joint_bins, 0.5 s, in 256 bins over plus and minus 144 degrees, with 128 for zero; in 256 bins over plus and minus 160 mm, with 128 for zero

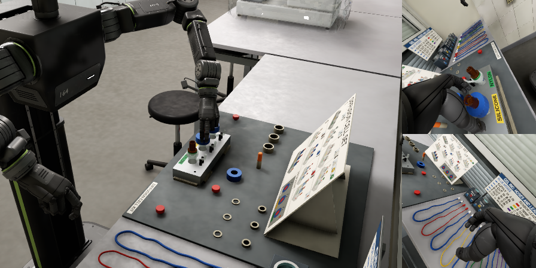R joints 121 112 -115 136 78 -64 11, 362 -370 1026, 0 0 -100, 97 26 0, 42, tips 13 12 105, 20 66 105, 5 67 105, -8 33 55, -18 33 50. L joints 102 66 -129 117 96 -28 -22, 431 206 908, -1 1 -100, -45 89 1, 66, tips 12 0 105, 20 -78 106, 5 -79 105, -8 -34 55, -18 -32 50. Torso joints 749. Base. Camera 858 -802 1602, -33 77 -54, 91 41 3

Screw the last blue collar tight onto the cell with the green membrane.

127 128 128 128 128 129 128 133 128 128 128 128 128 128 128 128 128 128 128 128 128 128 128 121 115 135 114 124 130 143 209 128 128 128 128 128 128 128 128 128 128 128 128 128 128 128 131 128 128 128
